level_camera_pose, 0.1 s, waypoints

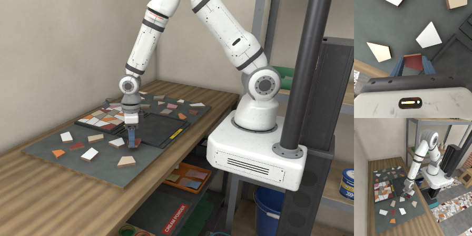R -152 523 966, 0 100 0, -19 0 98, 48. Base. Camera 573, 1 40 92, 100 -4 0
R462631492500600500481500598048 B500500500

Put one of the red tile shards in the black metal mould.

R468628495500600500422500562042 B501500500
